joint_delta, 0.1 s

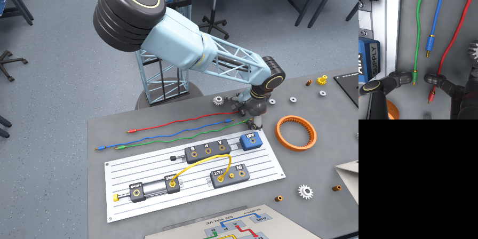R joints 31 90 55 112 74 -57 88, 587 155 8, 2 0 -100, -100 3 -2, 24, tips 0 -25 158, 30 125 157, 0 23 160, -30 125 157. Torso joints 773. Base. Camera 906 -273 781, -48 18 -86, 37 93 -2

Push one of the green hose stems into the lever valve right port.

R502502500501511499498500t500500500i500499500m500500500
